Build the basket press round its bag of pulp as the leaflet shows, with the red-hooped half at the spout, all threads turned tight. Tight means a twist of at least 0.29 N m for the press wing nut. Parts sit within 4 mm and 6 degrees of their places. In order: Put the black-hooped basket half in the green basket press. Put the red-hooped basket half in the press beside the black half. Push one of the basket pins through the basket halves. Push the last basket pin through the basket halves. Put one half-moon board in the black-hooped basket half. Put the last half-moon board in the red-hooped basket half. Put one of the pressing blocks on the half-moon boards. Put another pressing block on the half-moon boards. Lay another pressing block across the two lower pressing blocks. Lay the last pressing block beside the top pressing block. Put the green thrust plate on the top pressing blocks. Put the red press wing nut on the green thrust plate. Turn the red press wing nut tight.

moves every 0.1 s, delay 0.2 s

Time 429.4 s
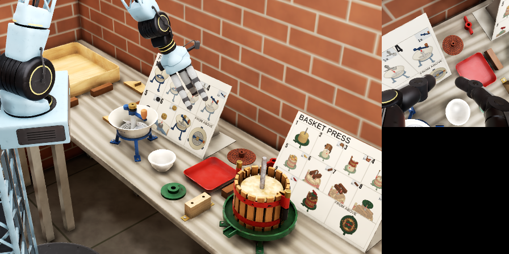C532 R500728689548587509516501401032t500471676i530624657m500527679r470625657e404572667

R477497551502495499500
R477497553502494499500
R477497553502494500500
R475497553502494500500
R476497553501495501500
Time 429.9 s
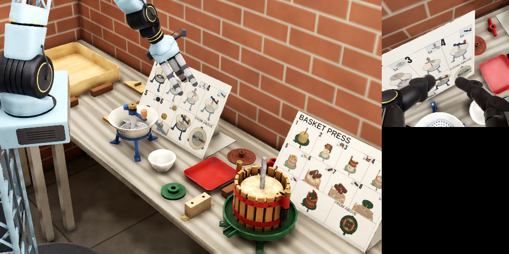C532 R489727714549586516525504403032t500471676i530624657m500527679r470625657e392574677

R476497552501494501500
R477497553501494502500
R476498553501494502500e501504507
R476498553500494503500e505504507
R476499553499494503500e507506509
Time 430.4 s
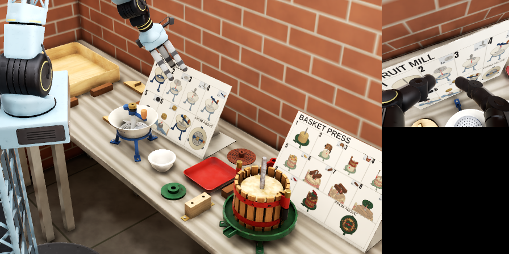C532 R477725741545587521533506406032t500471676i530624657m500527679r470625657e387576683

R476500554499494504500e508508511
R476502553499494504500
R477502553498494505500
R476504553498494505500
R477507553497494505500
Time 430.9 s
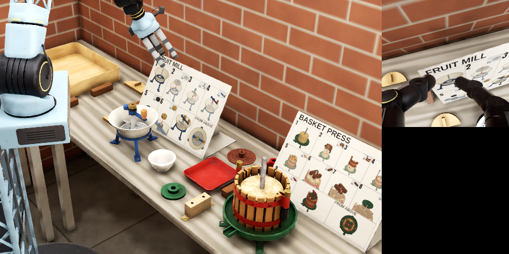C532 R466725765539589523541506409032t500471676i530624657m500527679r470625657e389579688

R476512552497493505500
R477516551496493505500
R478522548496494505500
R478528545496494505500e515532532
R480535541496494505500
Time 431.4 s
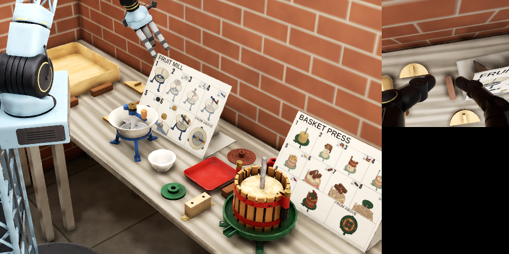C532 R453731794528594520551503414032t500471676i530624657m500527679r470625657e395592703

R483540537496495504500
R484545534496495504500
R484548531497495503500
R487550527497496503500
R488551524497495503500
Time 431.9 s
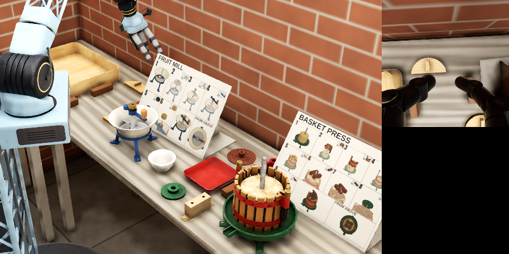C532 R444750814519597514558500419032t500471676i530624657m500527679r470625657e401612721

R490549521497496502500
R493545517498496501500e508540520
R494535511500497501500e507530514
R498526505
R500516501
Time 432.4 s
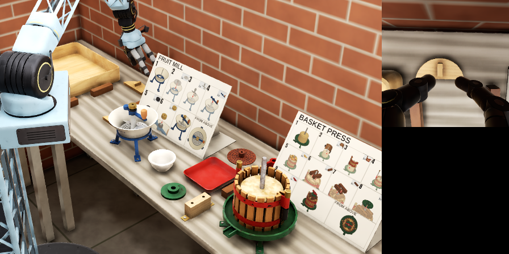C532 R438774824515598509564497423032t500471676i530624657m500527679r470625657e404634733

hold
hold
R500499500500500500500
hold
hold
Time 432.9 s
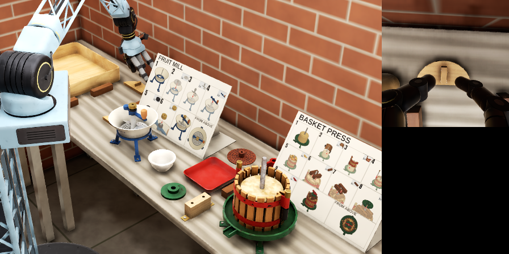C532 R438780825515598510565498424032t500471676i530624657m500527679r470625657e404637734

R500509500
R499518500500499500500
R499528501
R500528502
R500525500
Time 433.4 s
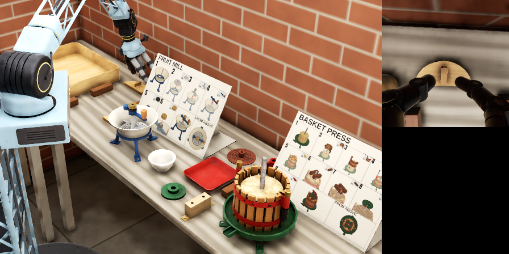C532 R438785826514598510565498424032t500471676i530624657m500527679r470625657e405641736

R500518499
R500509500
hold
Rt500499501
R500503499m500500499
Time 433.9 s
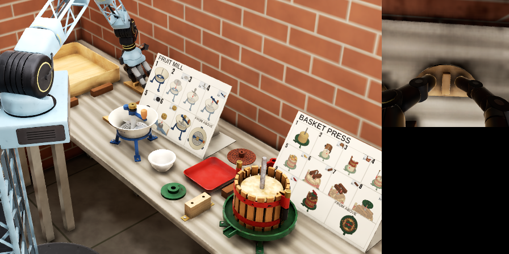C532 R438793826514598510565498424031t500472675i530624657m500527679r470625657e405647738

hold
R500502499t500501501m500495500
R501500499t500503501
R501499499t500504500
Rt500505500m500494500
R500500499t500505500m500494500
Rt500505500m500494500
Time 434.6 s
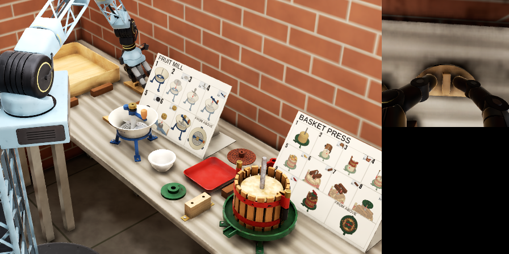C532 R438793826514598510565499424024t500475676i530624657m500522678r470625657e405646737

Rt500505500m500494500
Rt500505500m500499499
Rt500505500
Rt500505500m500500499
Rt500501500
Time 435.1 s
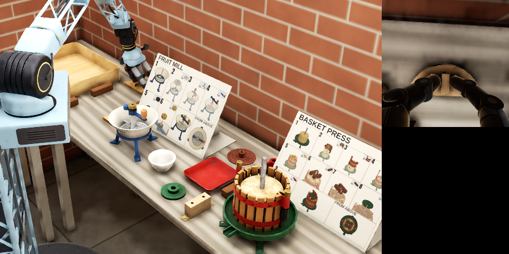C532 R438793826514598510565498424012t500482676i530624657m500517678r470625657e405646737

Rt500507497i500497503m500486495r500497503
Rt500515493i500493506m500473488r500493506
Rt500521490i500493506m500465482r500493506
Ri500492506r500492506
Rt500521490i500492506r500492506
Ri500492506r500492506
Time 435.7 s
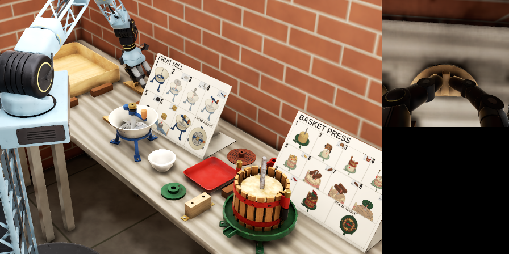C532 R438793826514598510565498424007t500484675i530619662m500515677r470619662e405646737

Ri500492505r500492505
Ri500492505r500492505
Ri500492505r500492505
Ri500492505r500492505
Ri500492504r500493504
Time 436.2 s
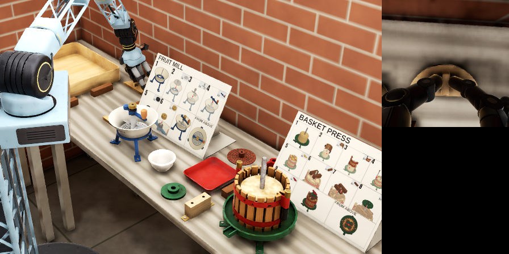C532 R438793826514598510565498424007t500484675i530608670m500515677r470608670e405646738

hold
hold
Ri500496502r500498501
hold
hold
hold
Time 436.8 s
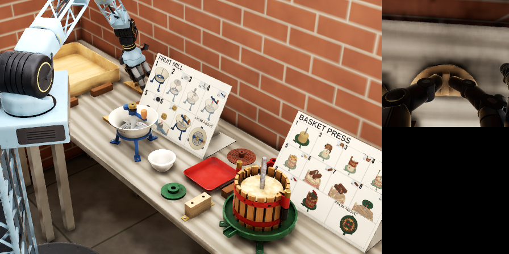C532 R438793826514598510565498424007t500484675i530596676m500515677r470598675e405646738

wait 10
Ri500513493r500512493
Rr500513492
Ri500513493r500513492
Ri500513492r500513491
Ri500513491r500512491
Ri500512491r500512491
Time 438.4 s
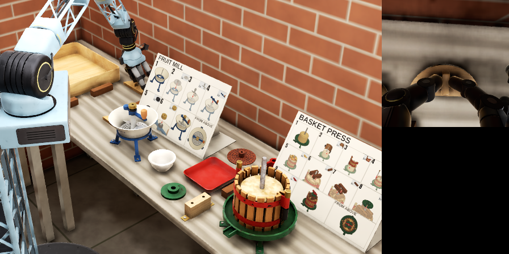C532 R438793826514598510565498424007t500484675i530608670m500515677r470611668e405646738

Ri500510492r500510492
Ri500509492
hold
hold
R500489499
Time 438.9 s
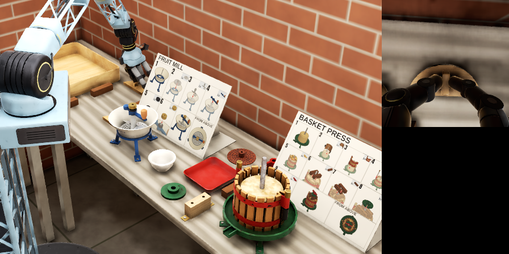C532 R438793826514598510565498424007t500484675i530624658m500515677r470625657e405647738

R500477499
R501462495
R502454489e503462483
R504447483
R505444479
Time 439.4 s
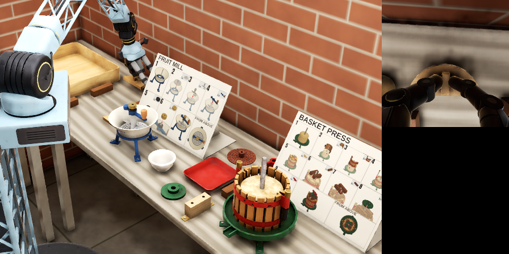C532 R438783825515598510565498424007t500484675i530623658m500515677r470625657e404640735

R506444475
R506446473
R508448470
R508449469
R510450466
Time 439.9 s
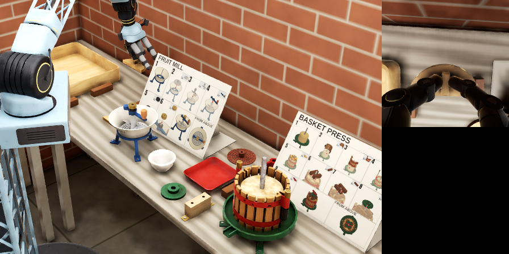C532 R441757813515598511565499424007t500484675i530623658m500515677r470625657e404617723

R512452464
R514456460e506463461
R516460458
R520465454
R522469452
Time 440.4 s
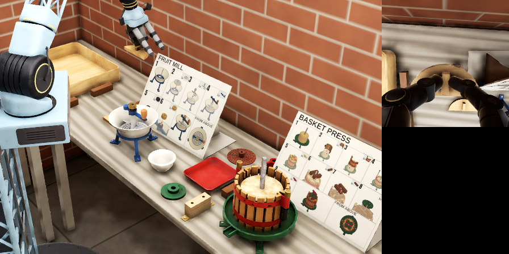C532 R447731793515598511565498424007t500484675i530623658m500515677r470625657e405592700

R525476450
R528483450
R531490450
R533494450
R534497450
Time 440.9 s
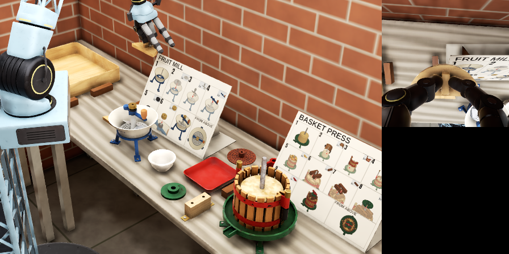C532 R460721769515598511565498424007t500484675i530623658m500515677r470625657e408580682

R534499450
R533501450
R533501450
R533502449
R534502450
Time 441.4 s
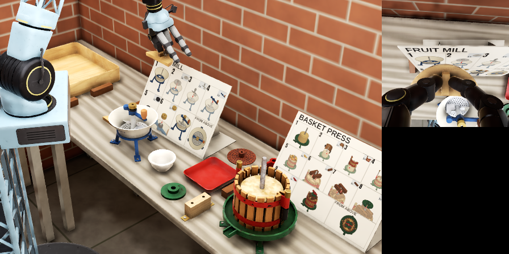C532 R476720744514598510565498424007t500484675i530623658m500515677r470625657e413575669

R533503450
R532502450
R532503449e516498475
R532502449e516499475
R532503448e515500476
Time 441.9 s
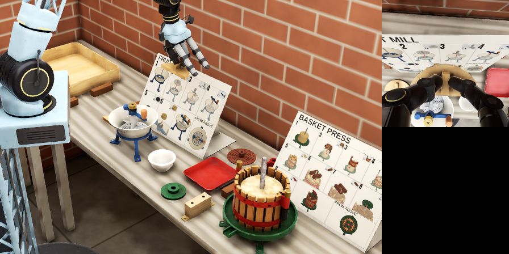C532 R492722719515598510565498424007t500484675i530623658m500515677r470625657e419573657

R531502449e513500479
R531502449e514501479
R532503449e514502479
R531503448e515503478
R531503448e515504478
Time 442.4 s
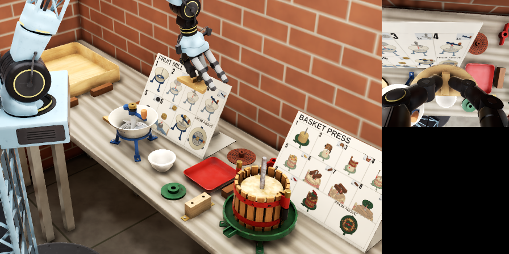C532 R508723693514598510565498424007t500484675i530623658m500515677r470625657e427574645

R530502448e515504478
R530503448e516505479
R530502449e516506478
R530503448e517507478
R530504448e517508477
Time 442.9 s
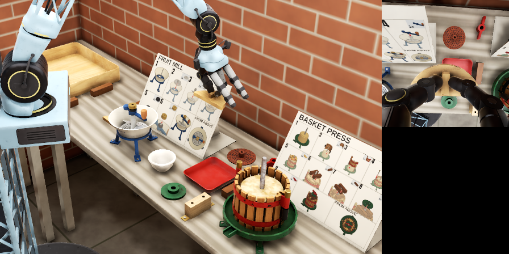C532 R522724669514598510565498424007t500484675i530623658m500515677r470625657e433575636

R530503448e517509477
R529504448e517510476
R529503448e517511476
R530504448e518512476
R529505448e519514476
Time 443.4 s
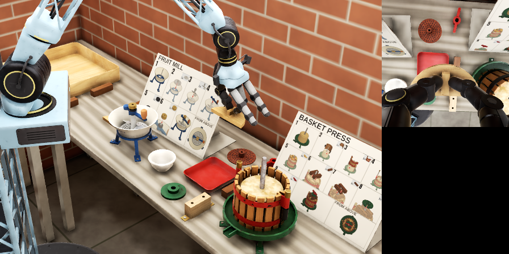C532 R538726641514598510565498424007t500484675i530623658m500515677r470625657e444581622

R529507448e519516475
R529507448e519517475
R528509448e520519475
R528511449e521521475
R526515451e521523475
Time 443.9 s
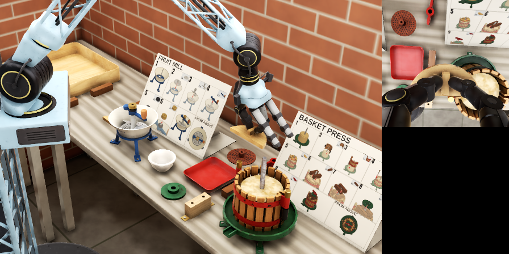C532 R553730614514599510566498424007t500484675i530623658m500515677r470625657e453589609

R525518454e521524476
R520519462e518522480
R515518472500500499500e515519484
R508517485e511514491
R503516494
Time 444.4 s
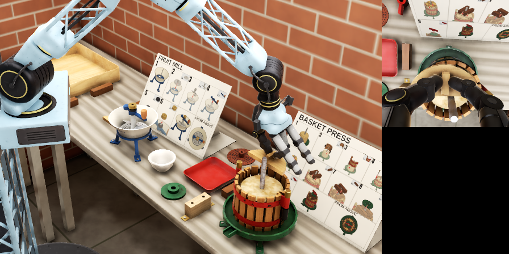C532 R564739593514599510566499425007t500484675i530623658m500515677r470625657e463600598

R500510500
R499504501
hold
hold
hold
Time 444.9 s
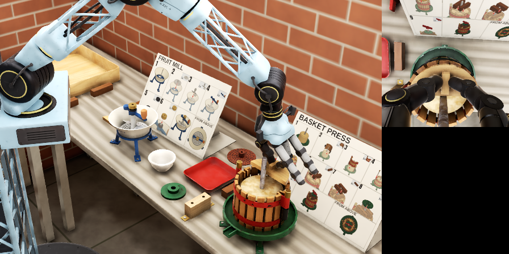C532 R565743592515598510565498424007t500484675i530623658m500515677r470625657e465603597

R497504499499500501500
R495510498
R495517499
R498519499
R500518499
R500515500
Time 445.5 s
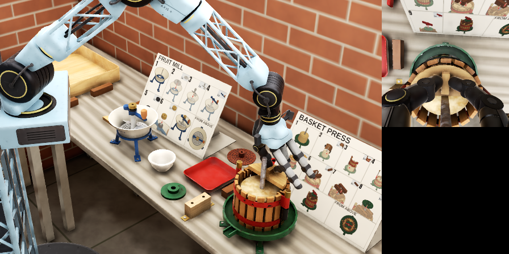C532 R563749591514599509566498424007t500484675i530623658m500515677r470625657e467605597

R500511500
R500507500
R500503500
hold
hold
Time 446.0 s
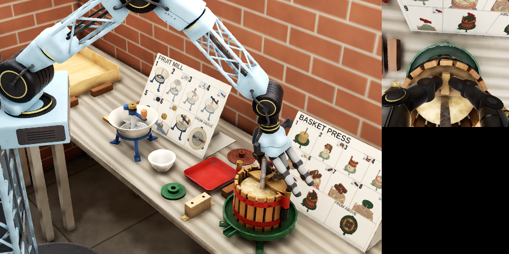C532 R563754591514599509566498424007t500484675i530623658m500515677r470625657e469608596

Rt500511496i500502498m500483493
R500500500t500499500i500501500m500499500r500501500
R500499500m500501500
Rt500499500
Ri500500501
Rt500499500i500497503m500500499
Rt500495500i500498502m500504500
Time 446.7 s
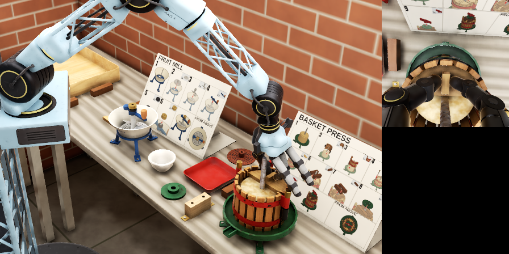C532 R563754591514599509566498424012t500482676i530624658m500517678r470625657e469608596

Rt500493500i500501499m500506500
hold
R499498500t500498500m500501500
R499490500t500497500m500502500
R499481500500499500500t500495500m500504500
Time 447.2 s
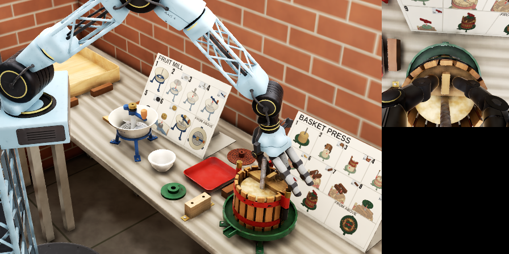C532 R563753591514599509566498424023t500476676i530622659m500522678r470625657e469607596

R497478504500496500500i500503497
R494482508500493499500
R489485515500489498500
R485486520499485497500
R481487526499483496500
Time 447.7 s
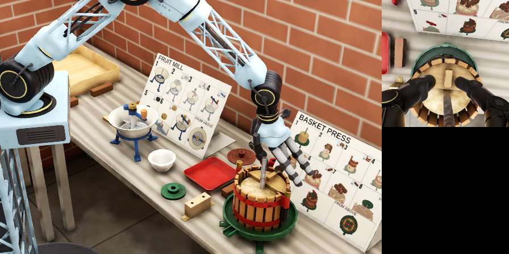C532 R562745593514598510570497429031t500471676i530622659m500526678r470625657e465603597

R478489530500482496500
R475491532500481495500
R474492533499480494500
R473494536499480494500
R473495537500481494500
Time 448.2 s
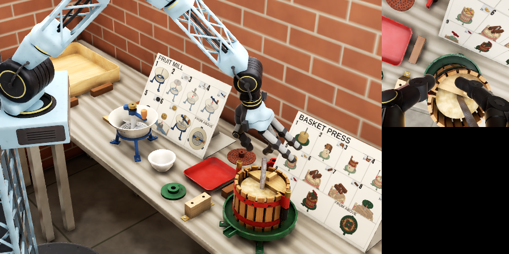C532 R550740609519597513590488457032t500471676i530622659m500526678r470625657e454592597

R472497537500481494500
R471497538500482493500
R470497539499481493500
R469498539499481493500
R470499540499481493500
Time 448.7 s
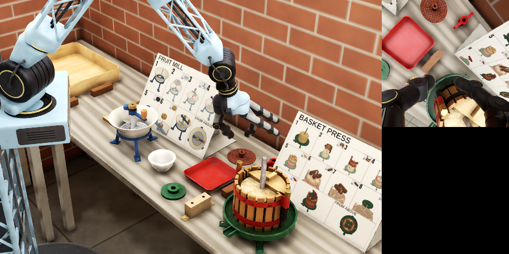C532 R536738628526595519596476489032t500471676i530622659m500526678r470625657e445585598

R469499541500482493500
R469499542499482494500
R468499541499481494500
R468500543499481494500
R467500543499481493500
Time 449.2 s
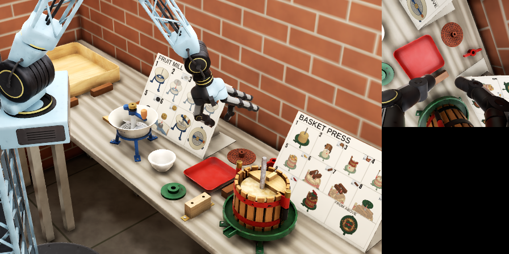C532 R521737649530592525591465521032t500471676i530622659m500526678r470625657e439580601

R466499544498481494500
R466500545498481494500
R466500545498481495500
R466500545498480495500
R465499546497480496500
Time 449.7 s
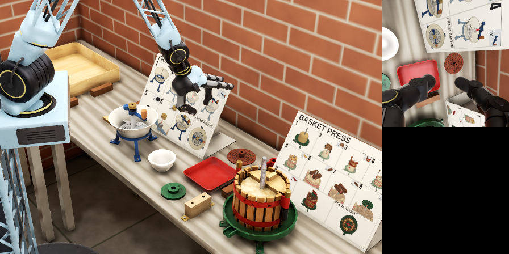C532 R504737672530590532575457550032t500471676i530622659m500526678r470625657e436577610

R465500546496480496500
R465500547496481497500
R464501547496481498500
R465501546495481498500
R465500545495480499500
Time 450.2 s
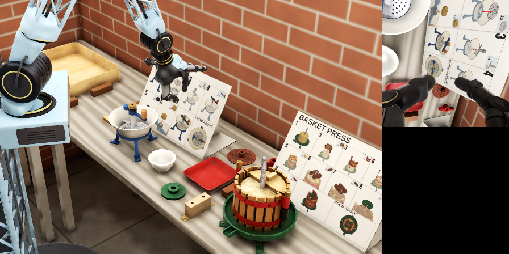C532 R487737695525590536551457575032t500471676i530622659m500526678r470625657e433574626

R465501546494480499500
R465502544494481500500
R465503544493481501500
R465504543493481502500
R467506539493481502500
